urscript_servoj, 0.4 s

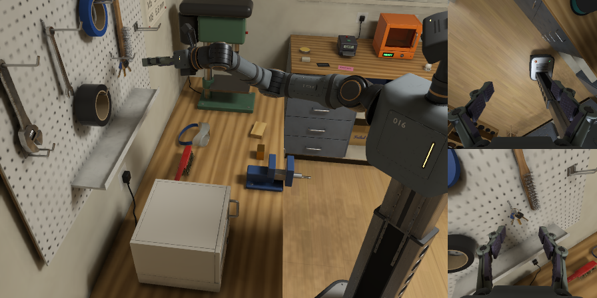R joints 33 72 102 11 -88 75, 515 -656 640, 46 -85 -27, -86 -35 -37, 66. L joints 2 141 114 139 -74 16, 401 337 512, 0 0 -100, 0 -100 0, 106. Torso joints 916. Camera 1007 326 1146, -48 -62 -62, -79 61 1
servoj([0.5745, 1.2597, 1.7848, 0.1930, -1.5370, 1.3036]) # right
rq_move(95) # right
servoj([0.0410, 2.4617, 1.9958, 2.4273, -1.2843, 0.2737]) # left
rq_move(0) # left
set_torso([0.916])

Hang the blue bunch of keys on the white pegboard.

servoj([0.5715, 1.2667, 1.8497, 0.1911, -1.6293, 1.3245]) # right
servoj([0.0415, 2.4618, 1.9963, 2.4273, -1.2835, 0.2739]) # left
